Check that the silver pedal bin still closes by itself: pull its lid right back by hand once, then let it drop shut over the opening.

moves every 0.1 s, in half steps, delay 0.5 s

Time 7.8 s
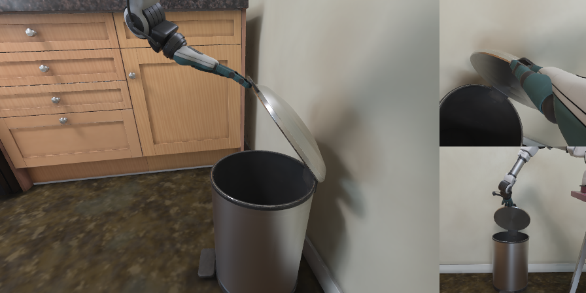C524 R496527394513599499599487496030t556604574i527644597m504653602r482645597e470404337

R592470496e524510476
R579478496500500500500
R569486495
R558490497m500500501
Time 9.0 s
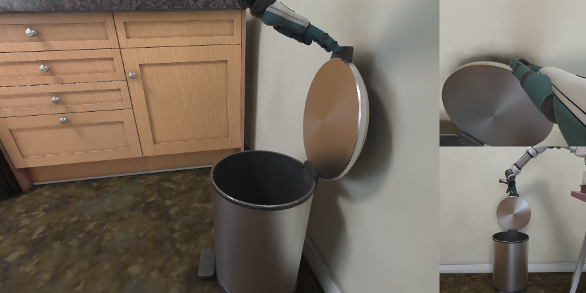C524 R545510391511599499599489496029t556604574i527644597m504653602r482645597e484402319

hold
hold
R497492497
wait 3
R496486499
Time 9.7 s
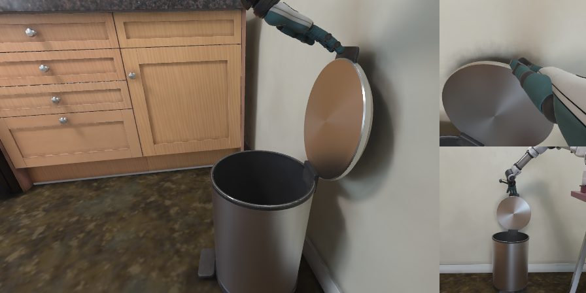C524 R546510391510599500599490496030t556604574i527644597m504653602r482645597e484403319

R496478501
R502470501
R511470499
R522474497
R528484496
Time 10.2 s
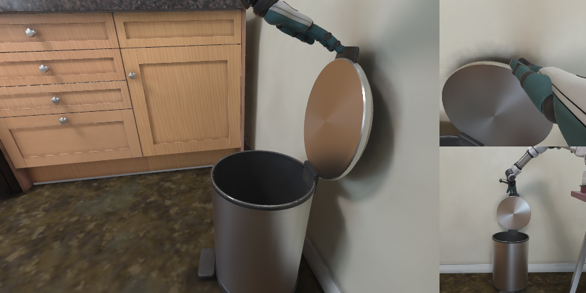C524 R546509391510599500599490496030t556604574i527644597m504653602r482645597e484402319

R530494497
R530504497
R524516497
R513522498
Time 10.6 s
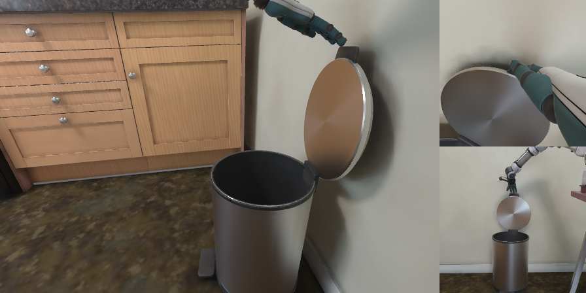C524 R547505392510599500599490496030t556604574i527644597m504653602r482645597e484400318

R494520500
R477514499e501508503
R466506500
R463500499
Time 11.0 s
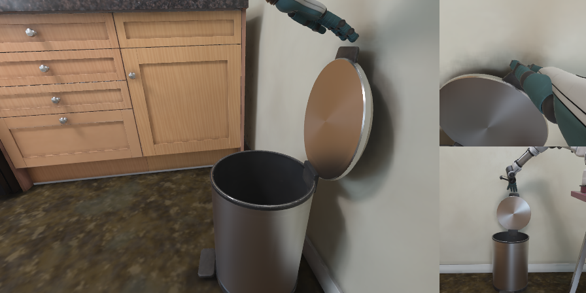C524 R553504391510599500599490496030t556604574i527644597m504653602r482645597e485402317

R452496499
R441498500i499499502
R426500502
R410502501i499499501
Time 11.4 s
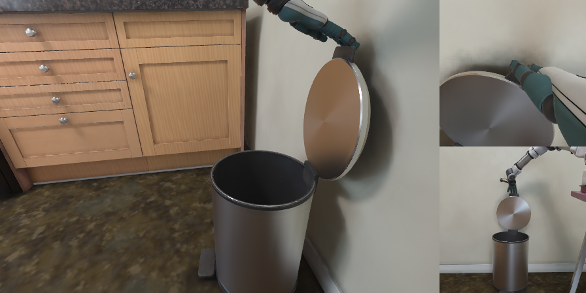C524 R553509391510599500599490496030t556604574i527644596m504653602r482645597e486405318

R403506501i500496503e478480516
R401510500i500499501e479488519
R401518502i501501498e478494522
R401518502i501503496e476498528
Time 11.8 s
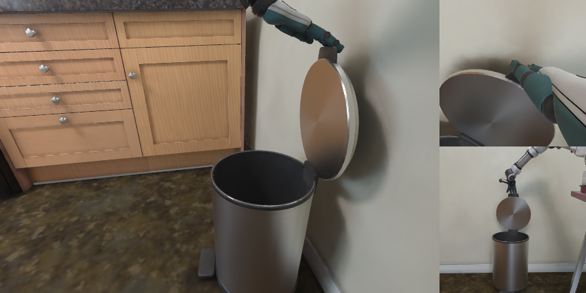C524 R544509392511599500599489496030t556604574i527644596m504653602r482645597e484401319

R401516502i501503496e474498529
R399512501e472498529
R401502500e470494528
R397494501e468488528
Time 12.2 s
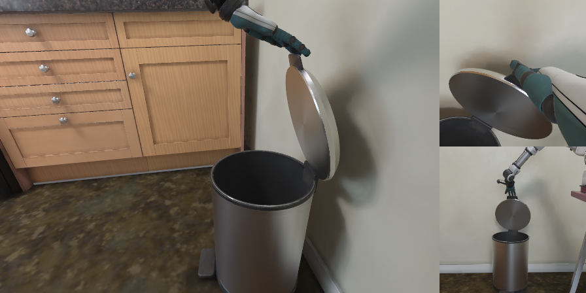C524 R527511392511599500599489496028t556604574i526640601m504653602r482645597e479396323

R405484501i500503496e467486523
R413480502e469484519
R429478500e472486516
R441482500e477490512
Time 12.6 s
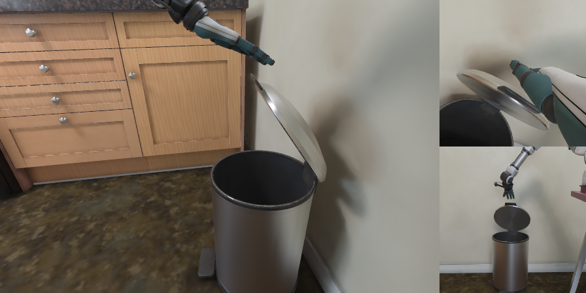C524 R504515393511599500599489496028t556604574i527640601m504653602r482645597e473395328

R458486499e484494510
R473488500e490496505
R485492500
hold
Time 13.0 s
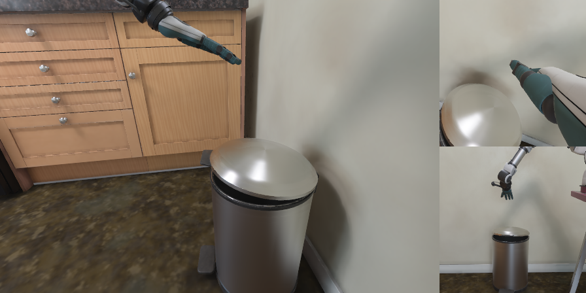C524 R484513394511599500599489496028t556604574i526640601m504653602r482645597e466391333

hold
R499496497
hold
hold
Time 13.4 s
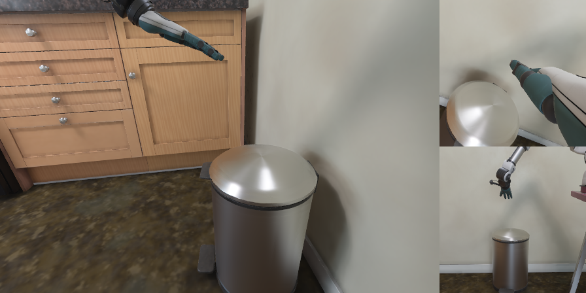C524 R475511394510599500599490496028t556604574i526640601m504653602r482645597e462389335

R498496499
hold
hold
hold
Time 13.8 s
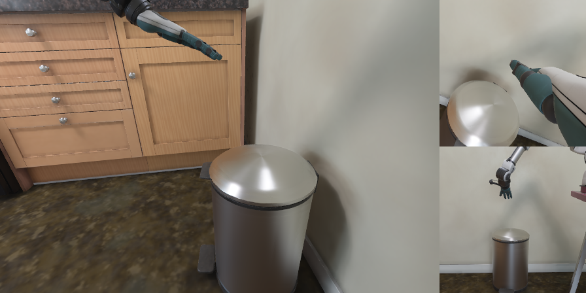C524 R474511394510599500599490496028t556604574i526640601m504653602r482645597e462389335

hold
hold
hold
hold
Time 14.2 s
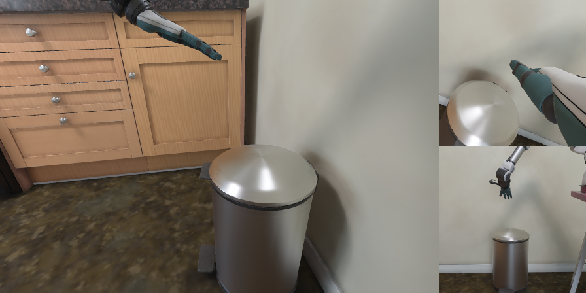C524 R474511394510599500599490496028t556604574i526640601m504653602r482645597e462389335

done
